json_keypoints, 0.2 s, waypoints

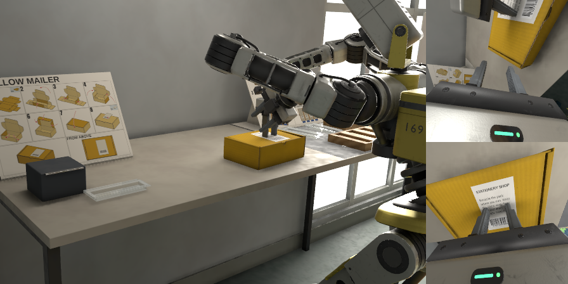R 478 -8 86, 0 0 -100, 5 -100 0, 35. L 407 119 155, 74 4 -67, -67 -4 -74, 44. Base. Camera -600 1174 474, 73 -63 -26, -65 -76 4
{"right": {"points": [477.4, -8.0, 206.4, 476.3, 19.6, 86.4, 479.1, -35.4, 86.4]}, "left": {"points": [317.6, 115.0, 235.2, 385.3, 118.1, 131.1, 428.1, 120.7, 178.8]}, "base": [0.0, 0.0, 0.000]}

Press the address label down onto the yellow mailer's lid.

{"right": {"points": [476.2, -8.5, 209.4, 474.2, 19.0, 89.4, 477.1, -35.9, 89.4]}, "left": {"points": [329.1, 160.9, 247.5, 394.2, 164.2, 141.8, 438.2, 166.7, 188.5]}}
